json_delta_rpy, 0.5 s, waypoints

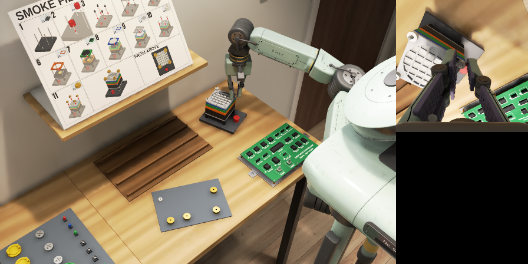R 744 -141 113, 0 1 -100, -58 -81 -1, 15. Base. Camera -129 732 1164, 54 -44 -71, -62 -78 1

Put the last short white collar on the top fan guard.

{"arm": {"position": {"x": -0.9, "y": 1.8, "z": 9.9}, "rotation": {"roll": -0.5, "pitch": -0.1, "yaw": 0.0}, "grip": 0.20}, "base": {"forward": -0.2, "left": -0.1, "turn_left": 0.0}}
